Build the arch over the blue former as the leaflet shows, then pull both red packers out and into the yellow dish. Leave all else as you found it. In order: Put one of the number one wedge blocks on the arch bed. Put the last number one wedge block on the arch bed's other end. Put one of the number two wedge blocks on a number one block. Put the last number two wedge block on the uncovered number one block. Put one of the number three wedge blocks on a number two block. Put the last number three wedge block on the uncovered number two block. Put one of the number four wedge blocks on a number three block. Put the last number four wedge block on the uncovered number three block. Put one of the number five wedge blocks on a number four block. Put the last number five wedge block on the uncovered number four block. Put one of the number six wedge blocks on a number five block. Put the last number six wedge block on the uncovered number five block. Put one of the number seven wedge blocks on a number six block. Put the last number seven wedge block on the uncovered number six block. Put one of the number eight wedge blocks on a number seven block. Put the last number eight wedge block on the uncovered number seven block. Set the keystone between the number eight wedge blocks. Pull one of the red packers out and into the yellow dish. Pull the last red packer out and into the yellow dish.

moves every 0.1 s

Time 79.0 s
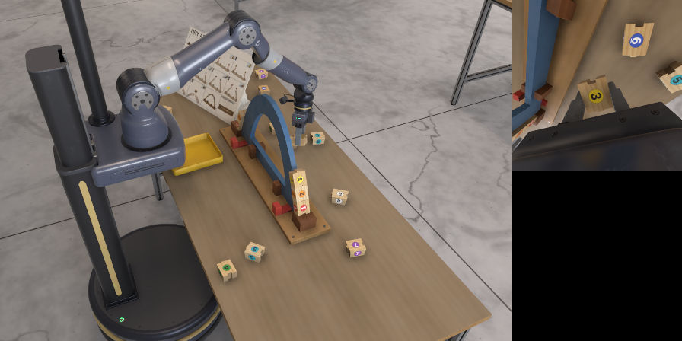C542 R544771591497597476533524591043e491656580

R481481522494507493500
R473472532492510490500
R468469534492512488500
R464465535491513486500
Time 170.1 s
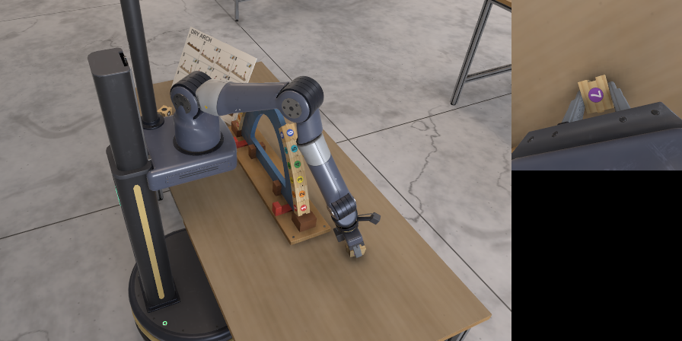C542 R584793481533594508522500402044e531664496

R500499500500500500460
R500499500500500500490
R499494501500498500490
R498484502499494500490
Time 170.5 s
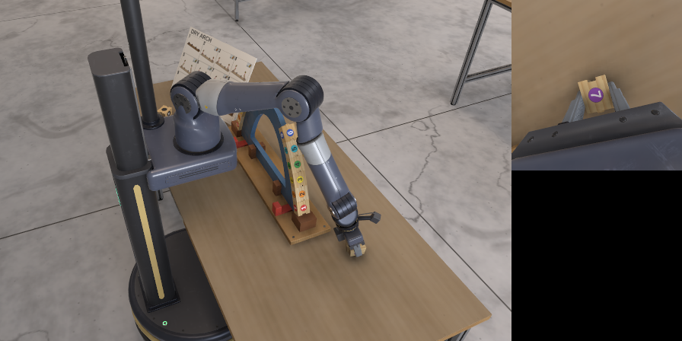C542 R584792481533594508524500403043e531663496

R496475505496487500500
R492471510493478500500
R489468515491471500500
R486466518491466500500
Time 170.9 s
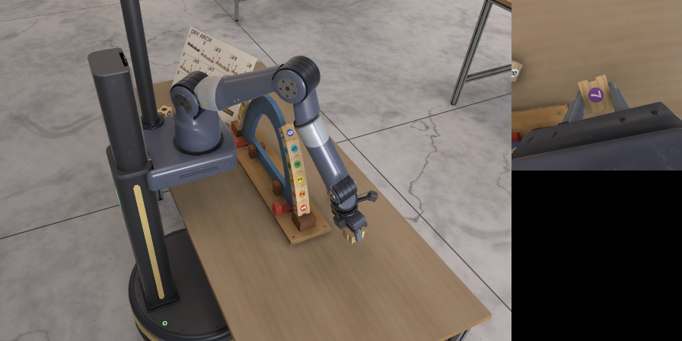C542 R581779486530595509556490418043e528652500

R483465520491464500500
R482464521491463499500
R482465522491463499500
R482465522491462499500
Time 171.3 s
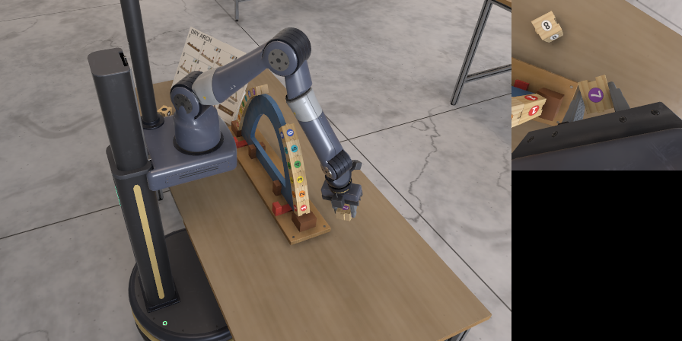C542 R573764495526596510590480462043e522637507

R481465522492463499500
R481465522492463499500
R480465522493462499500
R481465522493463499500
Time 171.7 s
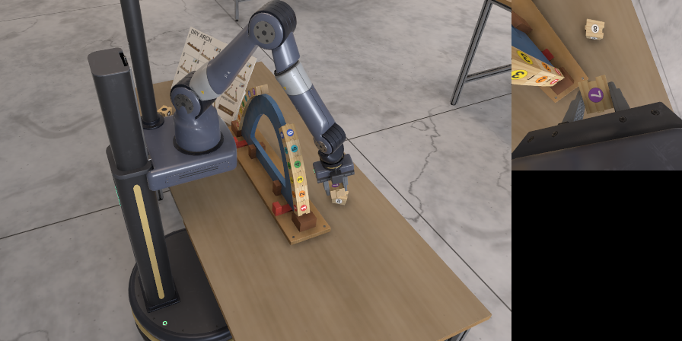C542 R565749505521597512595477519043e512623515

R480464522493462499500
R480465521494462499500
R480466521495462499500
R480466521495462498500
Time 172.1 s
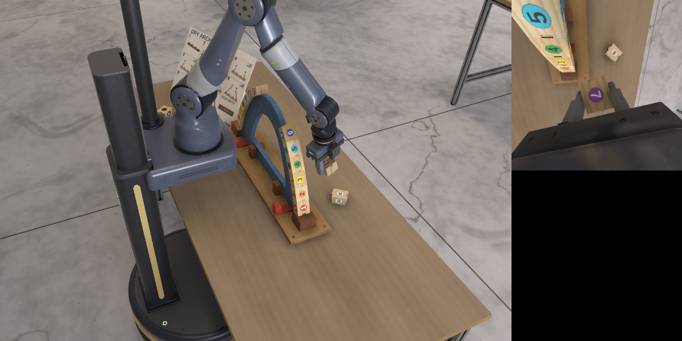C542 R556734514516598513569479569043e500612524

R480467521496462498500
R480467520496462498500
R481469520497462498500
R481469520497462498500
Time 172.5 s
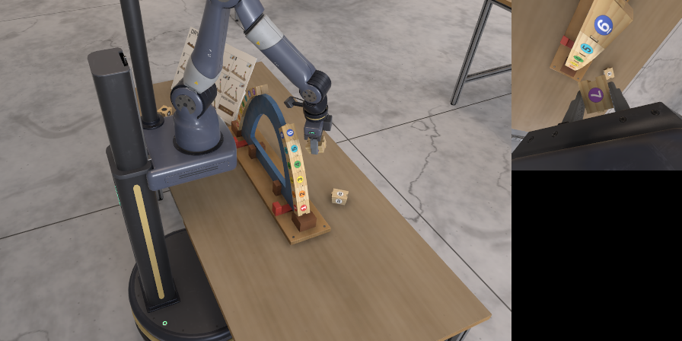C542 R549722522512598515526482595043e486604532

R481471519498462498500
R481472519498462498500
R482474518499462498500
R483476518499462498500
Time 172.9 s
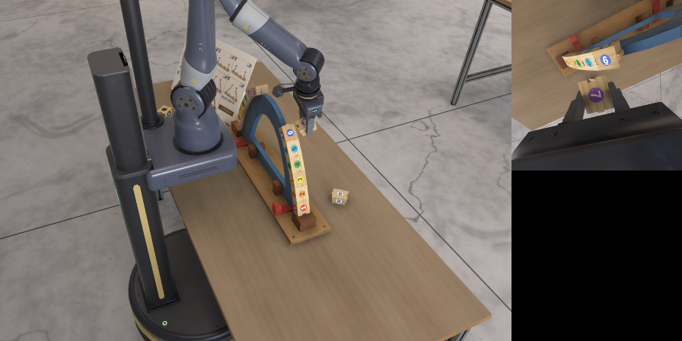C542 R540708531506598517463486592043e473600538

R484478517500462497500
R484480517500462497500
R484483516501462497500
R485486516502462497500
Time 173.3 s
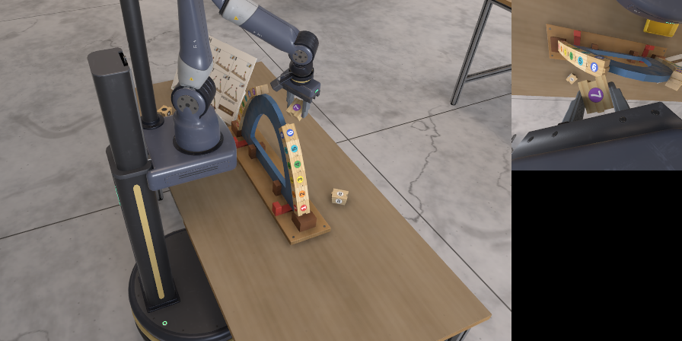C542 R534701538501598518423489563043e464599541

R486490515502462496500
R487493514502461496500
R488498514503462496500
R489504513504463496500
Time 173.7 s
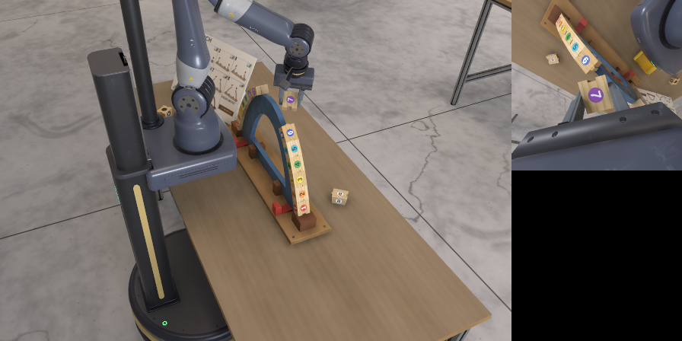C542 R528698545495598521400494504043e459599542

R490511511503466496500
R492516510503471496500
R494521508503477497500
R496523505502484498500
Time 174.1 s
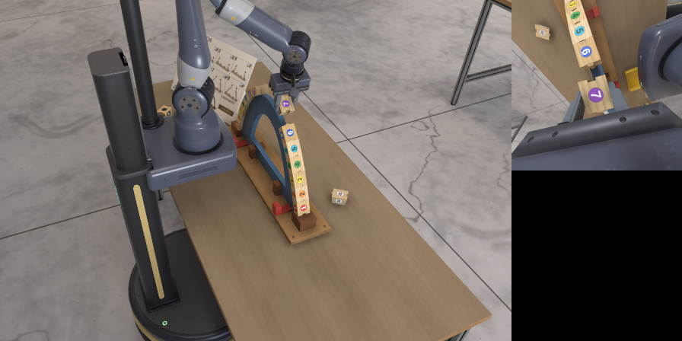C542 R525706549491597522407500464043e462599542

R498519503501491499500
hold
hold
hold
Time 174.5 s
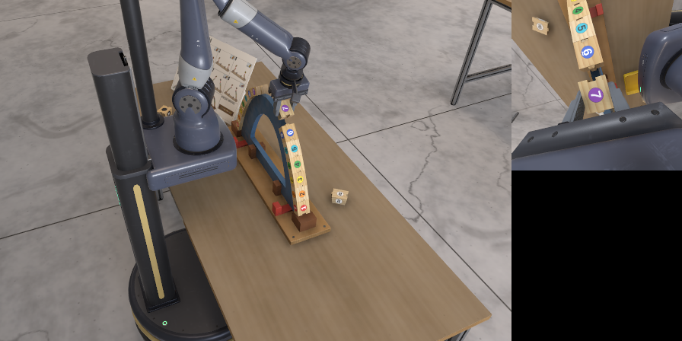C542 R524710549491597522409500460043e466599542

hold
hold
R500501499
hold
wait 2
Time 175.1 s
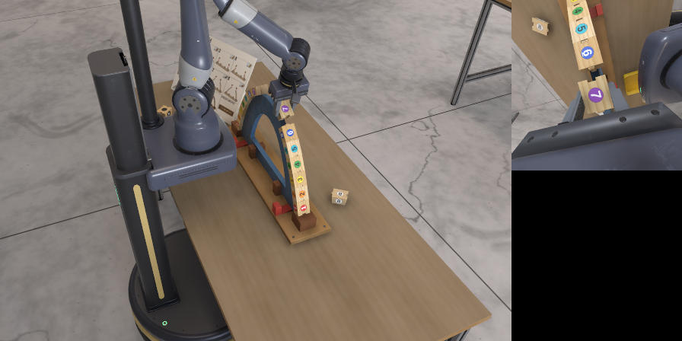C542 R524710549491597522408500460043e466599541

R499506498
R499513497
R500513497
R500509498
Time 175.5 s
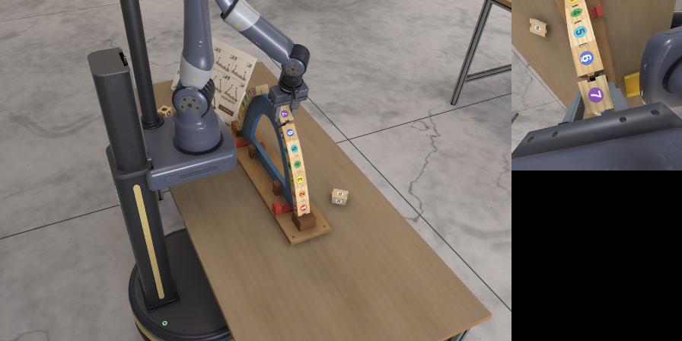C542 R524714548491597522408500460043e469600541

R501506498501499499500
R501505498
R501503498500500500500
R500502498
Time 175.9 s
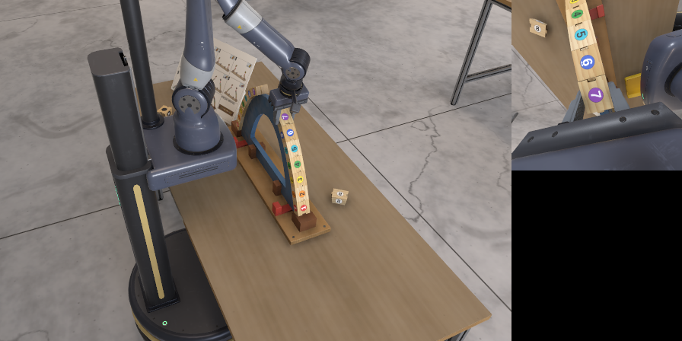C542 R525716548491597523409501459043e471600541

hold
hold
hold
R500500499500500500523
hold
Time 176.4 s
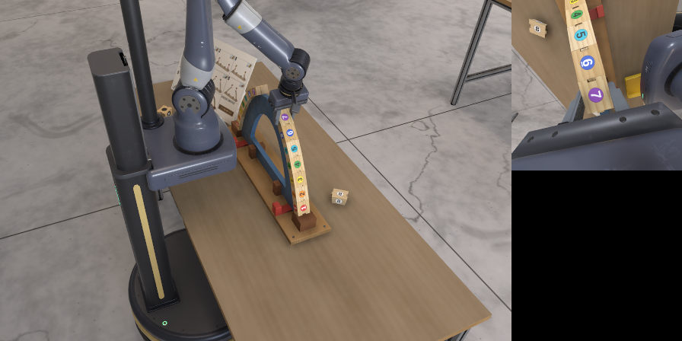C542 R525717547491597523409501459047e471600541

hold
R500500500
hold
hold
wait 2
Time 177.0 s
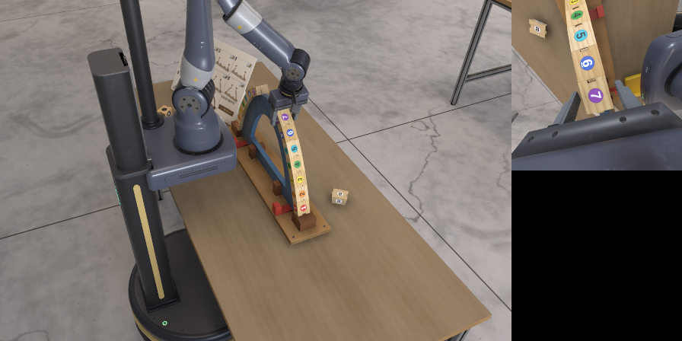C542 R525717547491597523409501459066e472600540

R502488496
R507478490500499499500
R520483480498493497500
R534496472497487494500
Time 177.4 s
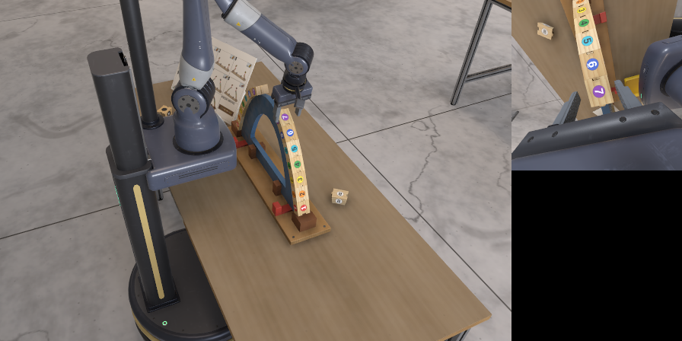C542 R527711544492597522409502458066e470600540

R544515472496483493500
R548531476494480492500
R546544487493479492500
R541551497493479491500
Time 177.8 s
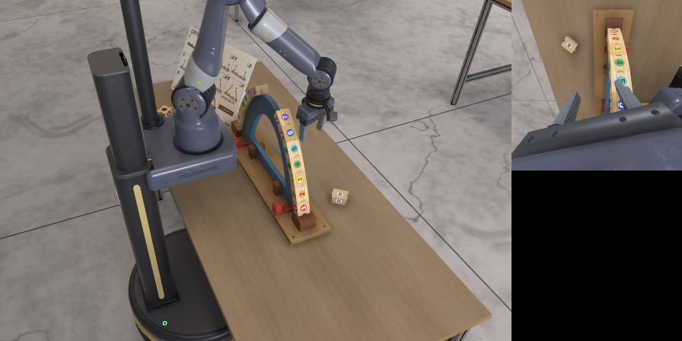C542 R548722533498599512427507432066e490605536

R537555504493480491500
R534557508493481491500
R531558509494483492500
R529558508494484493500
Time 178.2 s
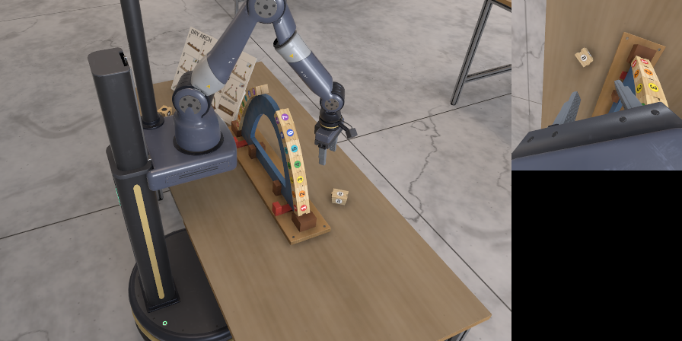C542 R563746535507600503450506414066e512618537

R528559507494486494500
R525556506495488494500
R522551505496489495500
R518544504497491496500
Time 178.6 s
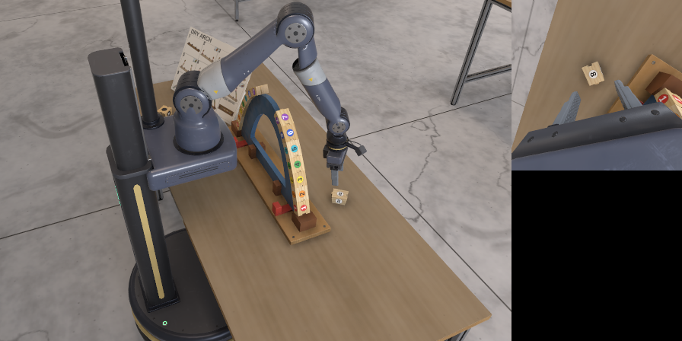C542 R575770537514599498467502406066e530636539

R513535503497494497500
R508526502498496498500
R504514501
R500504500500499499500
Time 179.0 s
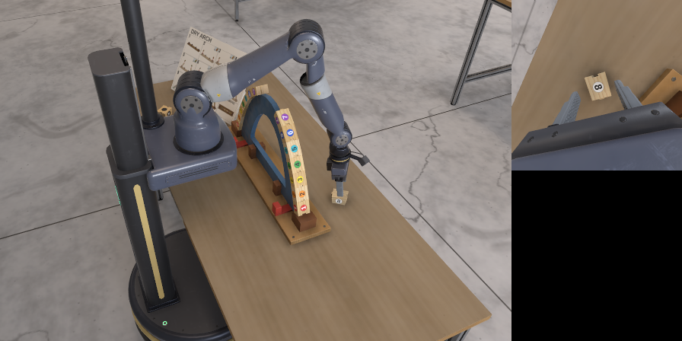C542 R579781538516599496474500404066e537646540

R499500500
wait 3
R499499500
hold
R499499500
hold
R499499500
hold
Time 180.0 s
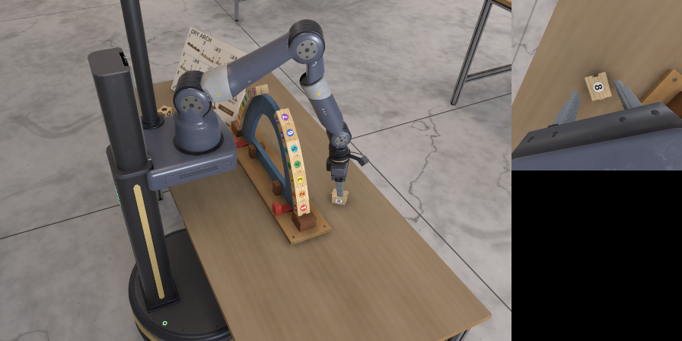C542 R579781538517598496474500403066e537646540

R499505499
R498515499
R498521499500501500500
R499522499
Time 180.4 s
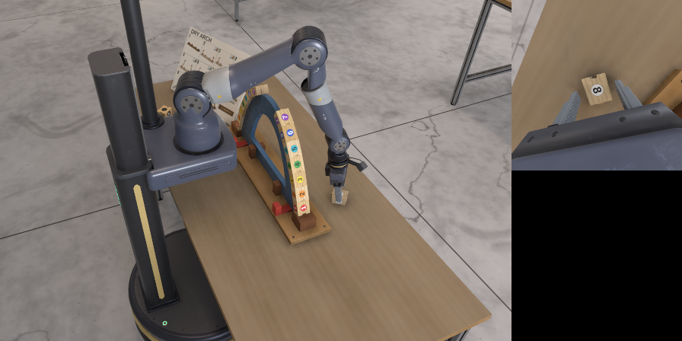C542 R579788538517599496473500404066e539651540

R500519499
R499514499
R499508500
R499503500
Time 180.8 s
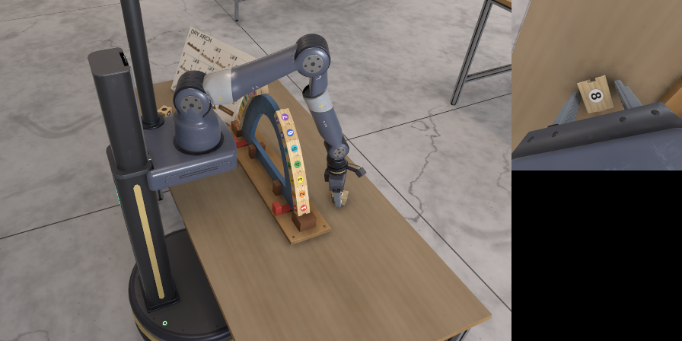C542 R579794538517599496473500404066e541656540

hold
hold
R499500500500500500460
R499500500500500500460
R499499500500500500460
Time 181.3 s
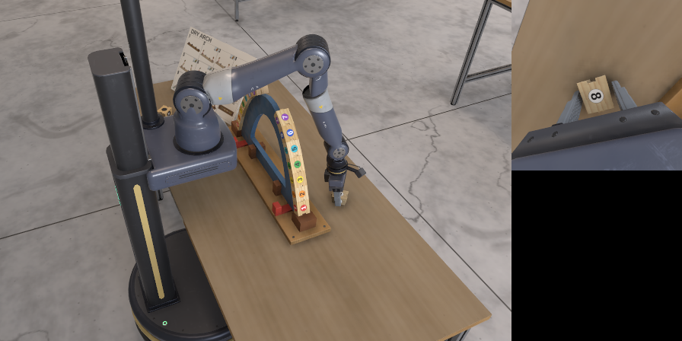C542 R578794538517599495473500404056e542657540

R500499500500500500460
R500499500500500500460
R499499500500500500490
R499497500500500500490
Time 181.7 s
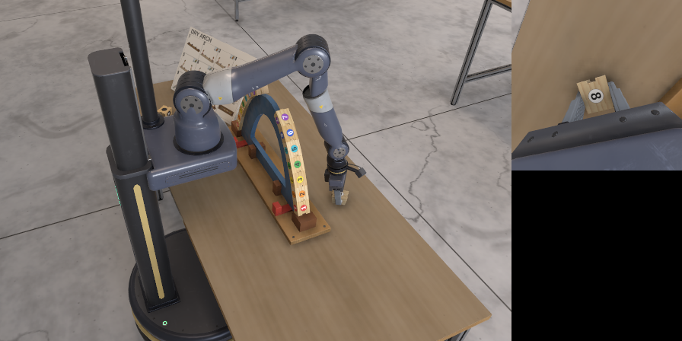C542 R579794538516599495473500404043e541657540

R499488500500500500490
R498476501500501500500
R494463504501504501500
R490456508502507502500
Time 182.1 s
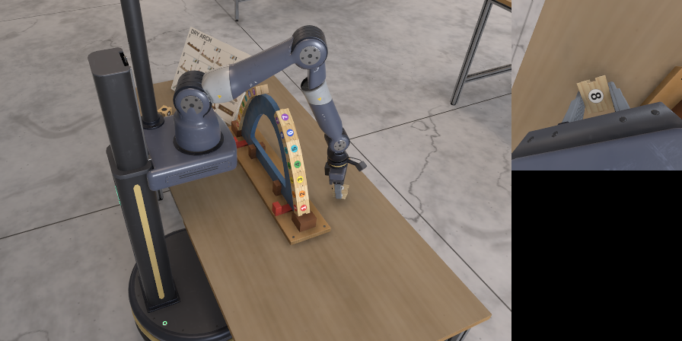C542 R578787538516599495472500404043e538648541

R487449511503508502500
R484445514503509503500
R481443514503509503500
R479443515503509503500
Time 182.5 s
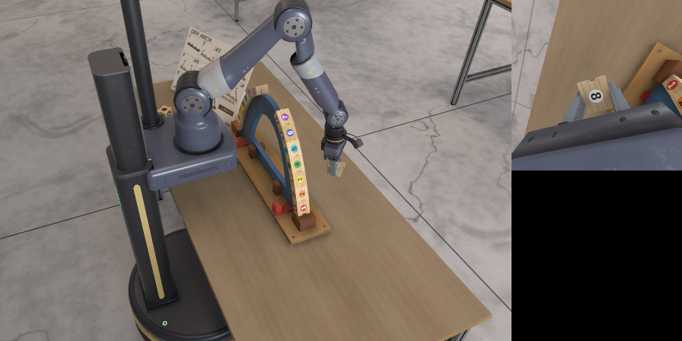C542 R572765543513599497460503408043e525629544

R477445515502509504500
R477445515502510505500
R475445515502510504500
R474445515502510504500
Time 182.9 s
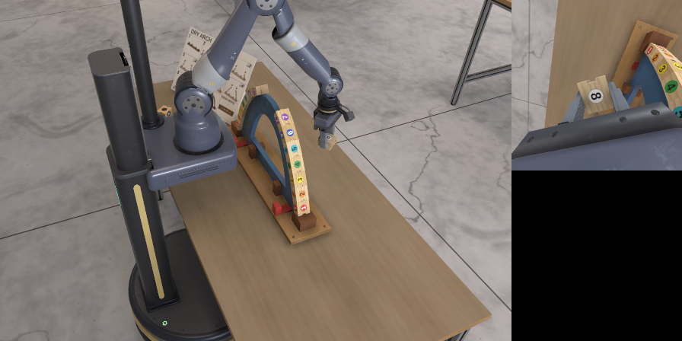C542 R562741550507600499447504415043e505613546

R473447515503510504500
R472448515503511504500
R469448515503511504500
R468449514503512504500
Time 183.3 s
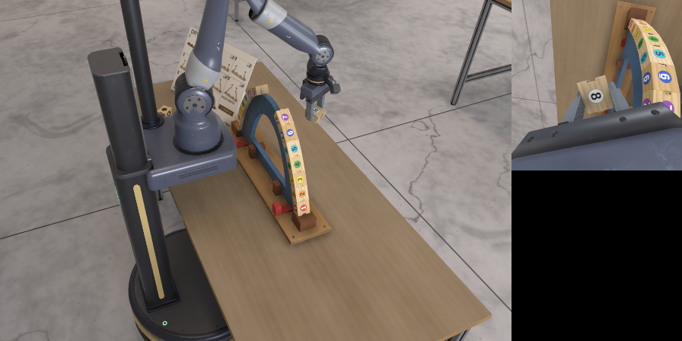C542 R549715558502600503433504426043e484603546

R464450513503513504500
R460455512504514504500
R455465508505517504500
R453479503505518505500
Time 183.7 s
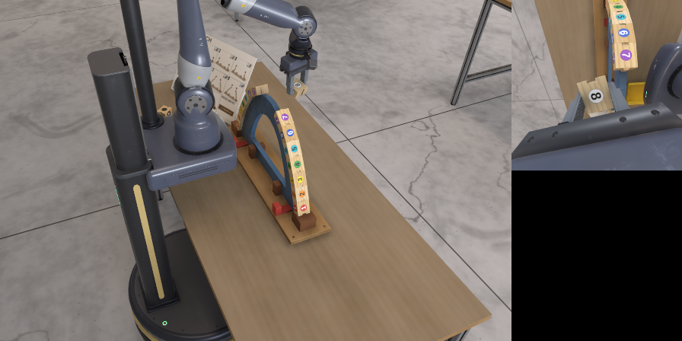C542 R532697563499600509419504442043e460599543

R459501497504516505500
R472520493503512505500
R485526493502508504500
R495523495500504502500
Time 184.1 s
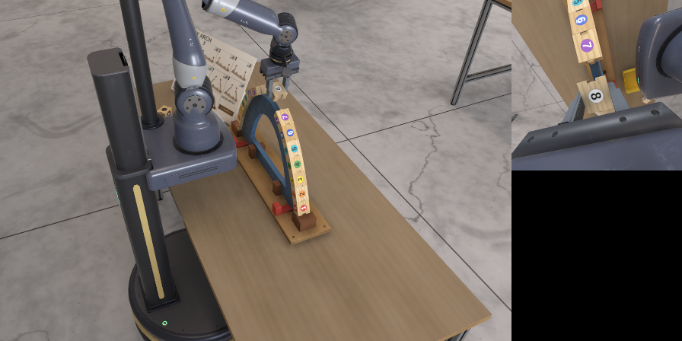C542 R519702561495599514409501458043e452599542

R499513497
hold
hold
R500500500
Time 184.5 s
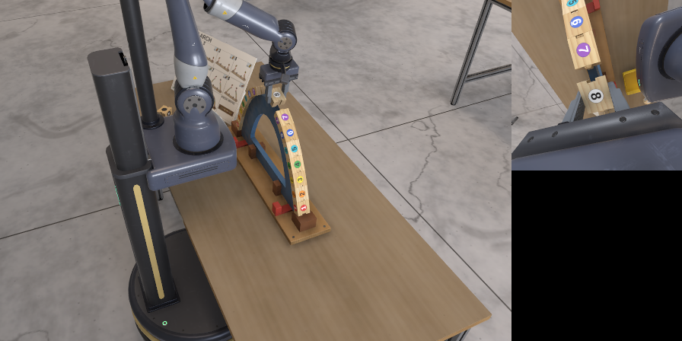C542 R518705560494599514409500459043e454599542

R500501500
R502507498501500500500
R503512496
R503512495
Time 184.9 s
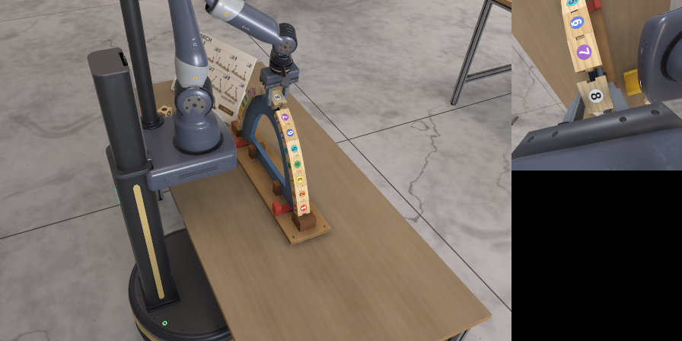C542 R519708560494599514409501459043e457599542

R502509495
R501505496
R501503497
R501503497
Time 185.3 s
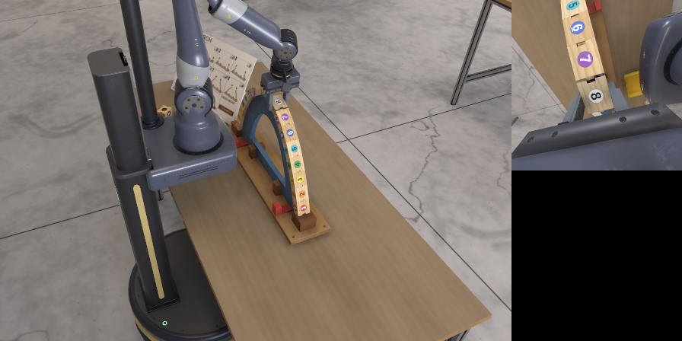C542 R520711558495599514409501459043e459599543

R501502497
hold
hold
R500501500500500500523
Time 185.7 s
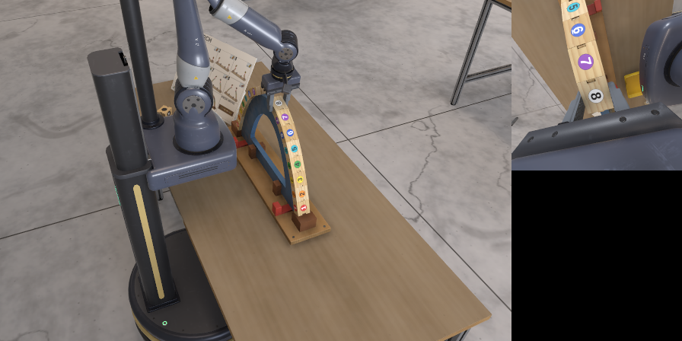C542 R520712558494599514409501459043e460599543

hold
hold
hold
hold
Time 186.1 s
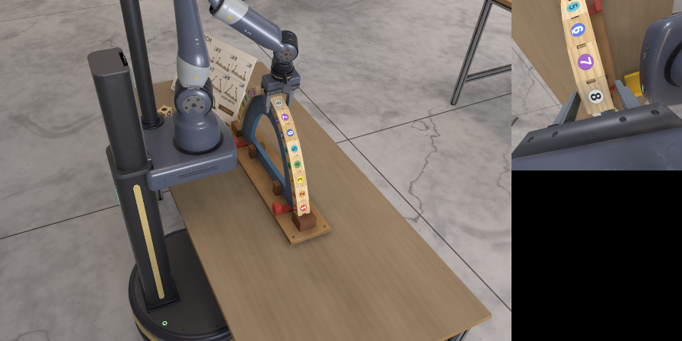C542 R520712558494599514409501459066e460599543

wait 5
R501500499
hold
hold
hold
R501488498
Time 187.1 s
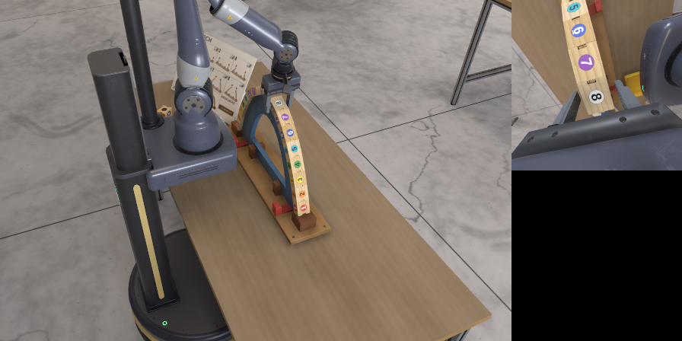C542 R520712558494599514409501459066e460599543

R500475498500501500500
R493467507499503500500
R484466520498505501500
R474474534497508502500
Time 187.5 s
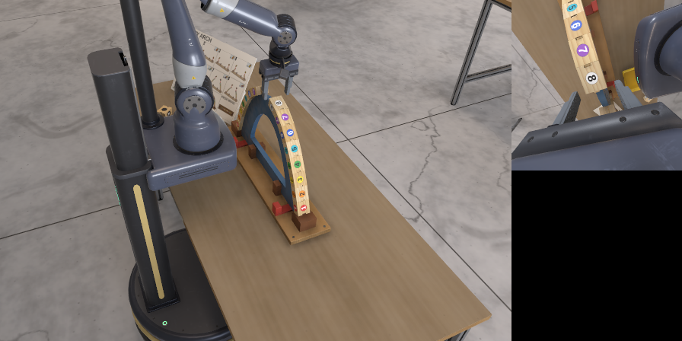C542 R517699561495599513407500463066e449599541

R466486543496509503500
R461499547496510503500
R459508546497510503500
R458517543497510503500
